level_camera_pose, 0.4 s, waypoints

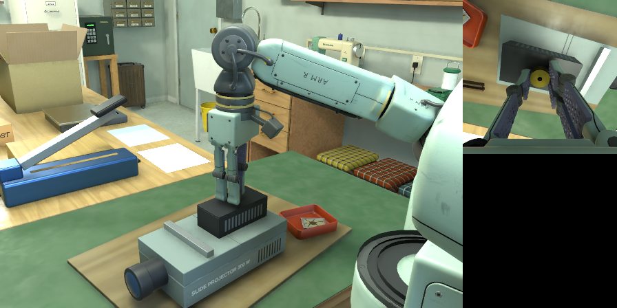R 9 323 662, 0 100 0, -54 0 -84, 25. Base. Camera 471, 1 36 93, 100 -2 0
R502581416500600500446500416025 B500500500

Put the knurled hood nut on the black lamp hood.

R502581416500600500424500435017
